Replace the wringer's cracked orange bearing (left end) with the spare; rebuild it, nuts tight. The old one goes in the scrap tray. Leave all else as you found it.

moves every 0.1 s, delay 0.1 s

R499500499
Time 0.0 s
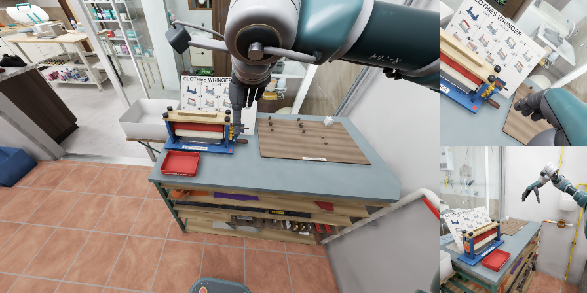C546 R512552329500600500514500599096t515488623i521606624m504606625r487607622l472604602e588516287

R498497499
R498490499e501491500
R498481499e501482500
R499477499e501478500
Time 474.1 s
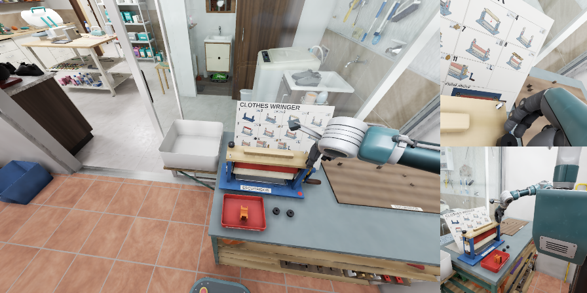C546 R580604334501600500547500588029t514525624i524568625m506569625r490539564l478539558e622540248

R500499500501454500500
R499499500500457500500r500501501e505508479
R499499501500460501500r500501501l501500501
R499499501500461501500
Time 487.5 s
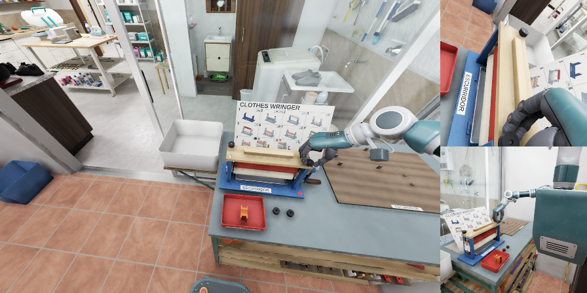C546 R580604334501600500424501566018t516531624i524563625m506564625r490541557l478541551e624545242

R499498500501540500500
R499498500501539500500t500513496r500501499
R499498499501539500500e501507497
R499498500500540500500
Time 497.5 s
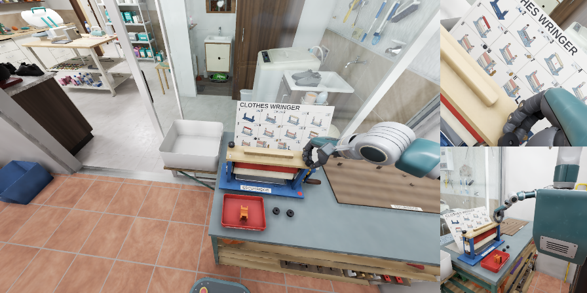C546 R580605334499600500499500600017t515531624i524563625m506562625r490543556l478542550e624544241

R500498500500532499500
R500498500500532499500
R500498500500532499500
R500499500500532499500
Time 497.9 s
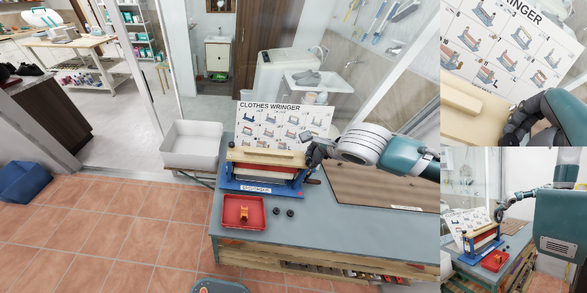C546 R580605334499600501543499590016t512531624i523562625m506562625r490543556l478542550e622541248

R500499500499533499500e488487531
R500499500499533500500t507523492i499491497m500491496
R501499499499533500500
R501499499499532499500
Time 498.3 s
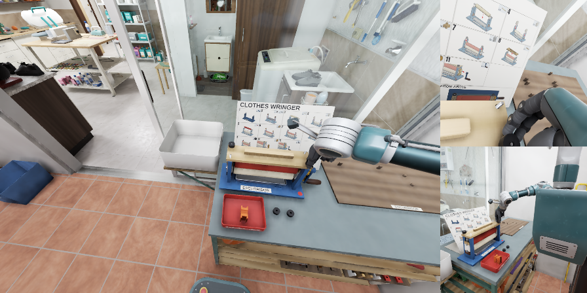C546 R580605334499600501578500562016t509531624i524561624m506563625r490543556l478542550e617537260

R500499499499532499500t511523492e484492529
R500499499499533499500
R500499499499533500500t514524492i498493498m499489495e483493525
R500499498499527500500
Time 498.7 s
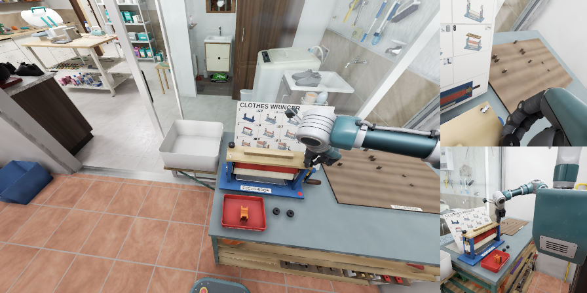C546 R580605334499600502597500522016t507531624i524560624m507564625r490543556l478542550e611534271

R500499498499519500500t516524492i498494498e490496513
R500500497498513500500
R500500497499511499500
R500500497499511499500
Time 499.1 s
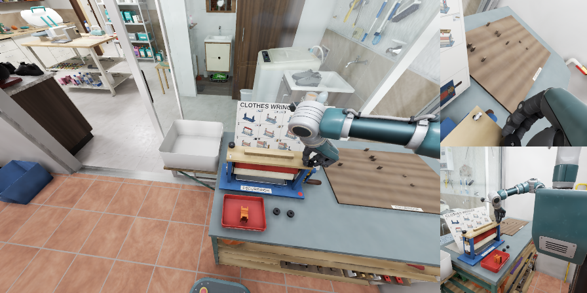C546 R580605334500600502600500501016t511531624i524559624m506564625r490543556l478542550e608533275

R499499499500498500500
hold
hold
hold
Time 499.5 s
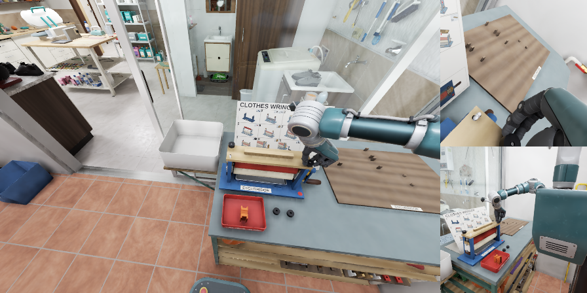C546 R579605335499600502600501504016t512531624i524560624m506564625r490543556l478542550e608534275

hold
R499499499499494500500t508516495i498496498m500491496
R499499499500487500500t502504499i500499499m500498499
R500499499500477499500t500499500i500501500m500501500
R500499499500468499500t500499500i500501500m500501500e515500476
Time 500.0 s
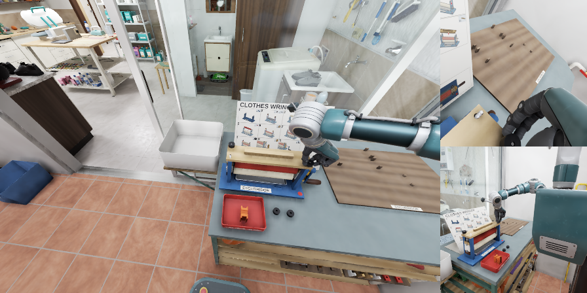C546 R579605334499600502599501516018t513530624i524561624m506565625r490543556l478542550e610534271

R499499499500459499500t500499500i500502500m500502500
R499499498501452499500t499499499i500503500m500503500
R500500497501448499500t499496499i500505500m500504500r500499502l500499501e524516451
R500500497501447499500t500497499i500505501m500502500r500496504l501498505
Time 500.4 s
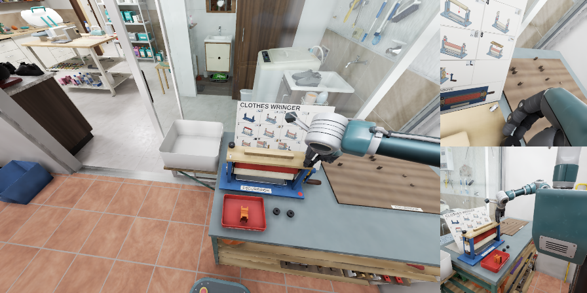C546 R580605335499600501572500569024t513526625i524563624m506567625r490543556l478542550e619537255

R499499498501449499500i500504501r500499505l500498504
R499499499501451499500t502500500r500499503l501498506
R498498500501455499500r500500506
R499499500501458500500i500501500l501500504
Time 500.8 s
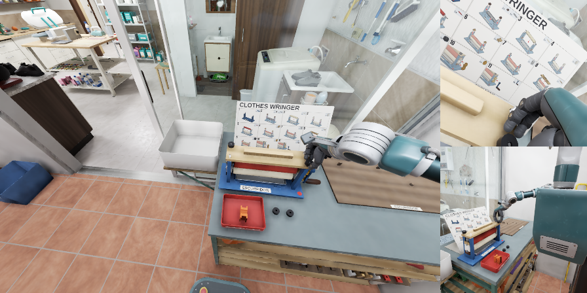C546 R579605335500600501509499600029t514524624i524568625m506569625r490541561l478539556e624544241

R499499500501460500500r500499505l500500502
R499499499501461500500r500500502l500500502
R499499499501462500500e500508504
R499500499501460500500e499512512
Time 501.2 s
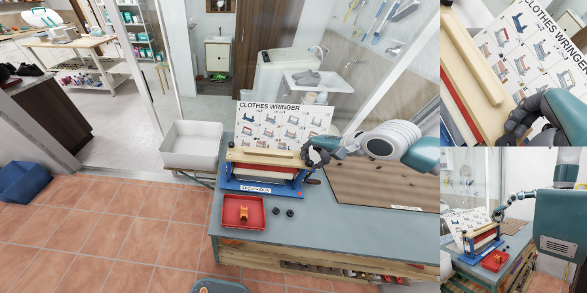C546 R579605335500600501454499589029t515525624i524568625m506569625r490540566l478539559e624546240

R498500499500456500500e498514519
R498500499500453499500
R498500500501450499500
R498500500501448499500
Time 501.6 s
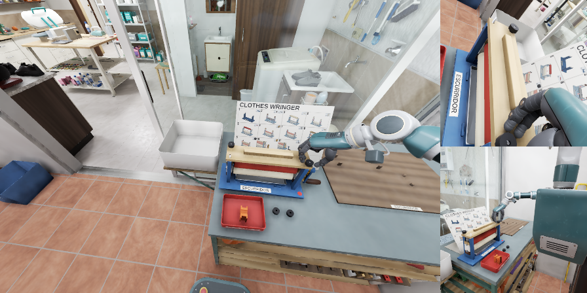C546 R579605335500600501411500545029t515525624i524568625m506569625r490540566l478539560e622550250

R498500499501447499500e484500545
R498500498500447499500
R498499498500447499500
R498500499500453499500e478494538
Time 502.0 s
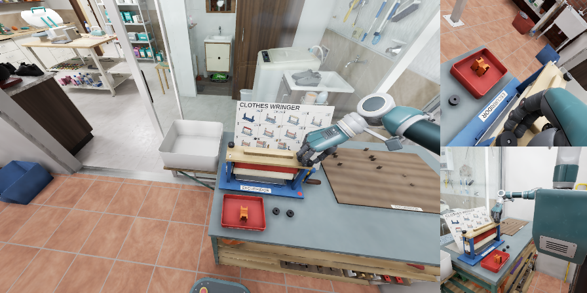C546 R579605334499600502404499472029t515525624i524568625m506569625r490540566l478539560e615550267

R499500499500472499500
hold
hold
hold
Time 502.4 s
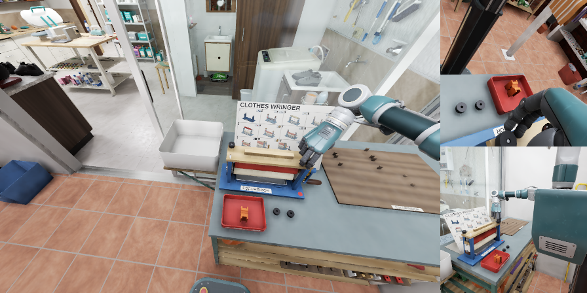C546 R579605334498600502419500441029t515525624i524568625m506569625r490540566l478539560e612548273

R498499499500500499500
Rm500499500
R498500499500500499500t500504500i500496500m500495500
R499501498499501499500
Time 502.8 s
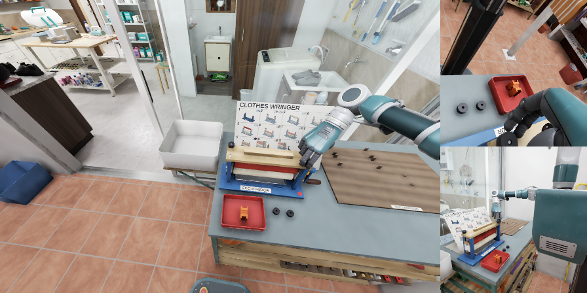C546 R579605334499600501419500441029t515525624i524568625m506568625r490540566l478539560e612548273

R499501498499502499500i500496500m500495500
R499500498499503499500t500503500i500496500m500495500
R499500498500506499500t500503500i500496500m500495500
R499499498500510499500t501500500i499500500m500499499
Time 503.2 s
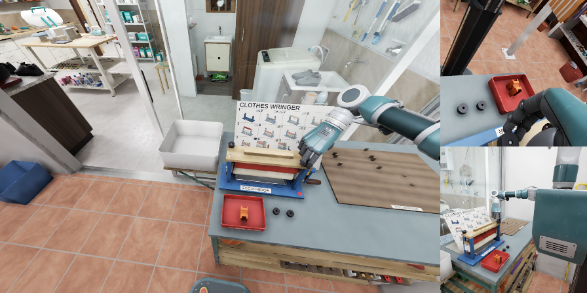C546 R579605334500600500417500444020t514528624i524564625m506563626r490540566l478539560e612548272

R499499498500518500500t502509498i499497499m500496498r500500499l501500499
R499500499500527500500t503518495i498493498m500492496r500500497l501500497
R499499498500532500500t504523493i499490497m500490496e513499476
R499499498501532500500t504521493m500489495r500500497
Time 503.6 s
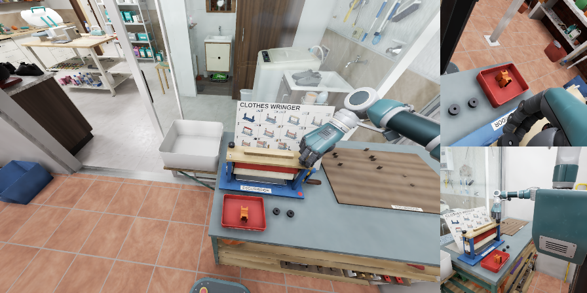C546 R579605334501600500404501471018t513530624i524563625m506562625r490540564l479539558e616549265

R499499499501532500500t506522493i498490497m499487495r500500497l501500497
R499499499501532500500t508521493
R499498500501532501500t511520493r500500497
R499498500501532501500r500500497l500500498
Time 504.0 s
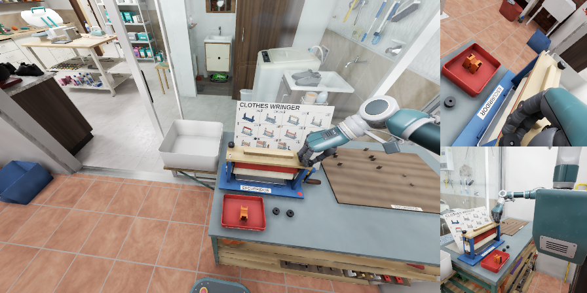C546 R579605334501600500401501515015t507532623i524562625m505562625r490540561l479539555e621549254

R499498499500531500500t514520493i498490496l500500498e507497475
R499498497500531500500
R498498497501532500500t515519494i497488496m500492496r500501498l500501499
R498498497501532500500
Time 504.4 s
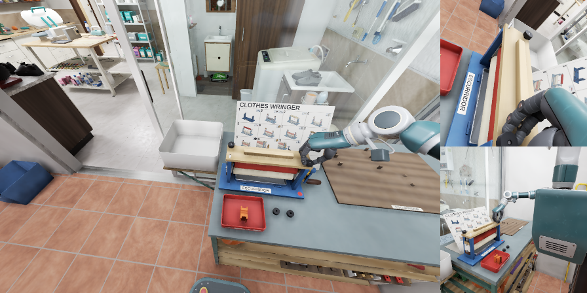C546 R579605334500600500417500556011t507534622i525562625m505558624r490540558l479539553e623549244

R498498497500526500500
R498499499500495500500t519518494i497487496r499501499l500501499
hold
Ri497485495m501495498r500501499l500501499
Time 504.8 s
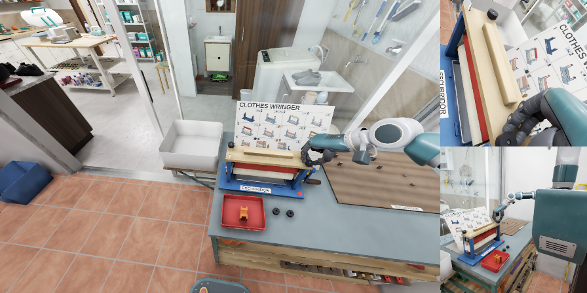C546 R580605335500600501426500568010t510534623i524563626m505555623r490541557l479541552e623549243

Ri497485494m501499500r500502499l500501499
hold
R498499498500500500500
hold
hold
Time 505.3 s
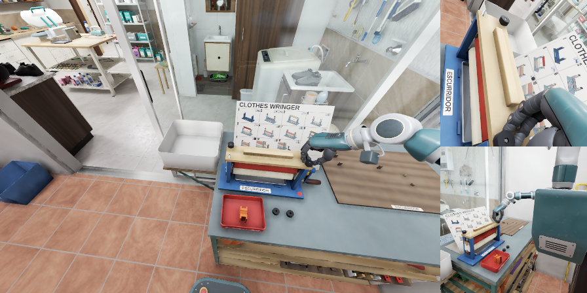C546 R580605335500600501426499567010t512534623i523563625m506554623r490543556l478542551e623549242

hold
R498499499500500500500
hold
R498499498t513517493m500497498
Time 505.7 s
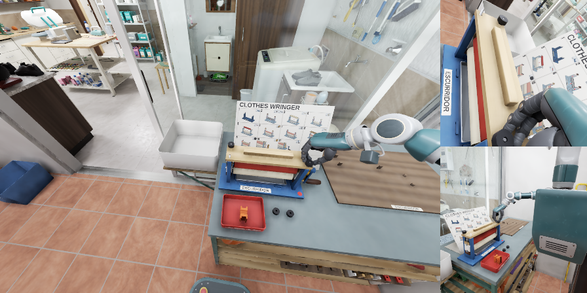C546 R580605335500600502426498568009t514534623i523563625m506553622r490543556l478542551e623549243

hold
R498499499500500500500
R498499499
hold
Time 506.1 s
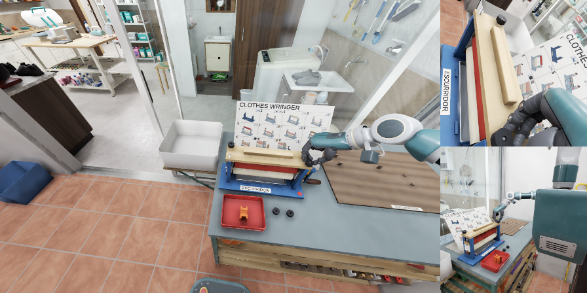C546 R581605336499600502427498568007t515535623i524563625m506551621r490543556l478542551e623549243

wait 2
R496499496t506509497i499492497
R493499494499498499500t500501500i500499500
R492499493498498498500t500499500i500501500m500501500
Rt502499500i500501500m500502500
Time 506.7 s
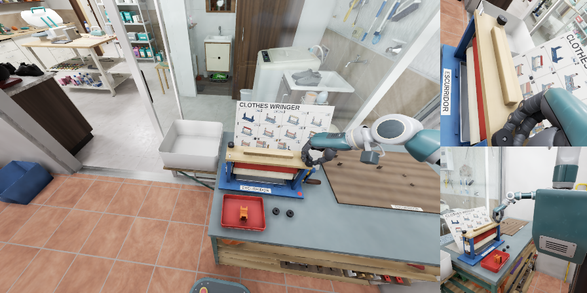C546 R580605335500600502426499567010t512533623i524565625m506551621r490543556l478542551e623549242

R494499495t503498500i500502500m500503501
Rt503498500i500502500m500504501
Rt504492501i500508500m501516503r500499502l500499501
Rt503489501i500508500m501523504r500498506l501498506
